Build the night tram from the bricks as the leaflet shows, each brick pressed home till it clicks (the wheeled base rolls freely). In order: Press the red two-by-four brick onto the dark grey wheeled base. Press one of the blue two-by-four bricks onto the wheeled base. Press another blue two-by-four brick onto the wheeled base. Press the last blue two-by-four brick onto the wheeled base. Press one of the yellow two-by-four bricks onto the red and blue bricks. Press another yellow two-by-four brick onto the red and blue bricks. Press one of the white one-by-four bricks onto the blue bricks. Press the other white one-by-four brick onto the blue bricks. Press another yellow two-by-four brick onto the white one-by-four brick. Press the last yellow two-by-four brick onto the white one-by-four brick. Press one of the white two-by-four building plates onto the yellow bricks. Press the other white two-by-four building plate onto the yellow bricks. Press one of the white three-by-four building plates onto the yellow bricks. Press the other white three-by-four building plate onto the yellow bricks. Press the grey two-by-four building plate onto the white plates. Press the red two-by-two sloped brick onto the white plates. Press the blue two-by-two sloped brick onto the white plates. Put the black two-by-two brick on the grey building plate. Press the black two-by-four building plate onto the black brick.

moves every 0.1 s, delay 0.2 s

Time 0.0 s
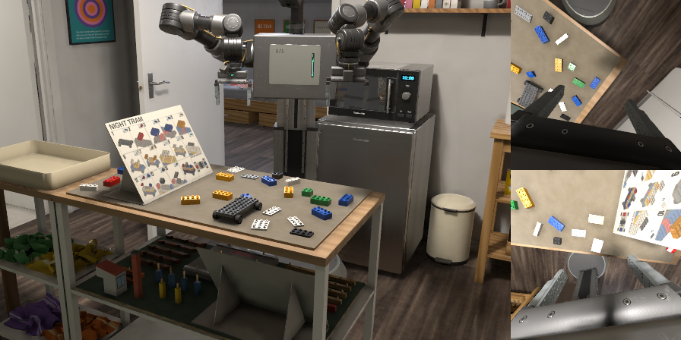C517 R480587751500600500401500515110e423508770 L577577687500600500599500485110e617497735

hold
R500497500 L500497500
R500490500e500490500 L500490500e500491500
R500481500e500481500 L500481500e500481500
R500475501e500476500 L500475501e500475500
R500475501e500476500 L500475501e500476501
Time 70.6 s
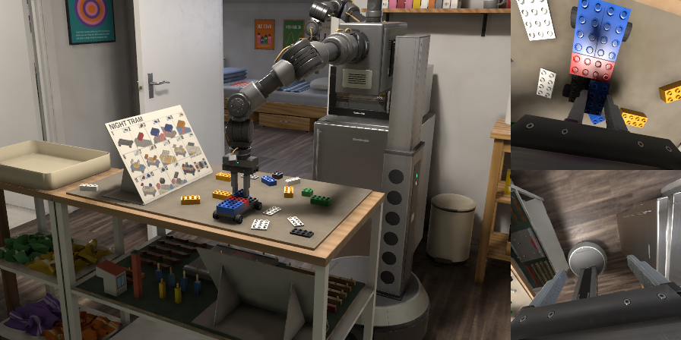C517 R570574884500600500550500587110e609495930 L489645654500600500412500547031e536536657

L501504498
L499505499
L499509500
L499512501
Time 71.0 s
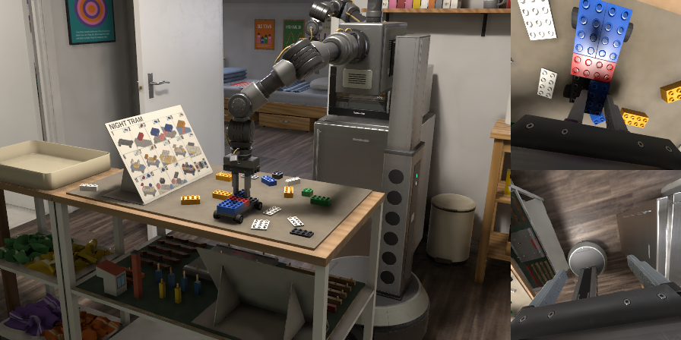C517 R571574884500600500550500587110e609495930 L489645654500600500412500547031e537536657

L499514500
L498514499
L498511498
L499504499
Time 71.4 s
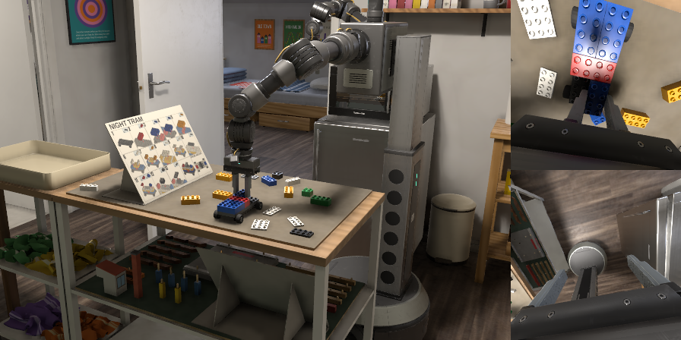C517 R571574885500600500550500587110e609495930 L489646654500600500412500547031e535536658

L499499500
L499498500
hold
hold
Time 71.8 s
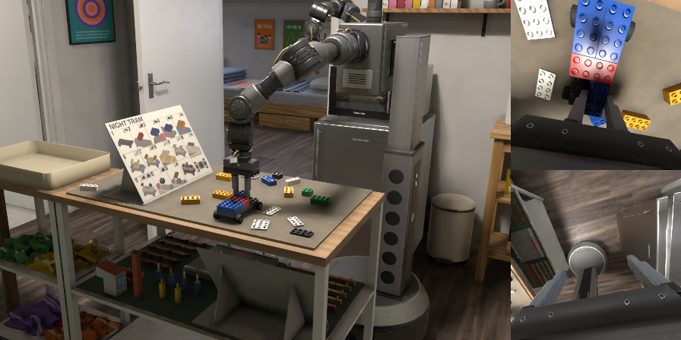C517 R571574884500600500550500587110e609495930 L489647654500600500412500547031e536536657

hold
hold
hold
L500500499500500500510
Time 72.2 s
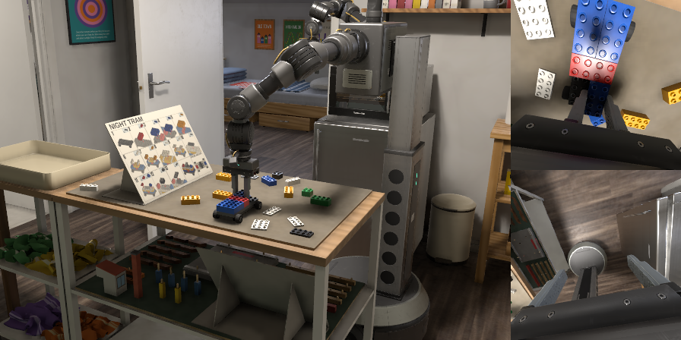C517 R571574884500600500550500587110e609495930 L489647654500600500412500548031e536536657

L500499500500500500509
hold
hold
L501498500
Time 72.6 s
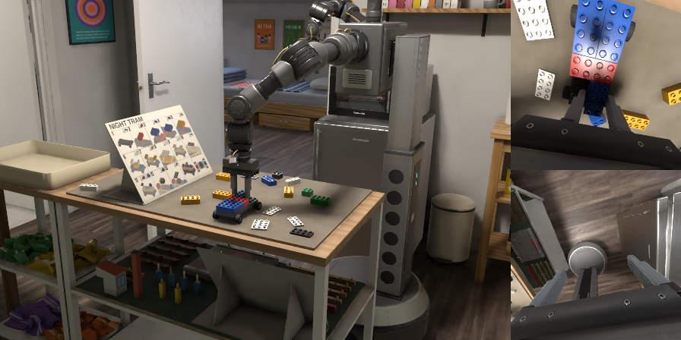C517 R571574884500600500550500587110e609495930 L489647654500600500412500548041e536536657

L500495500
L500489500
L501482501500501500500
L502479504500504500500
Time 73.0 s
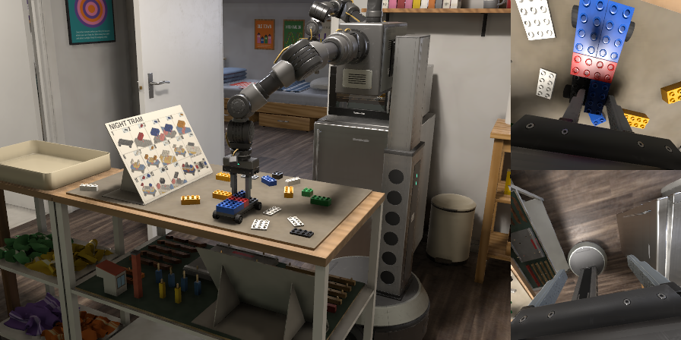C517 R571574884500600500550500587110e609495930 L489646654500600500412500547040e536536657

L504483509500509500500
L506490516500515500500
L508496524500523500500
L511500532500530500500
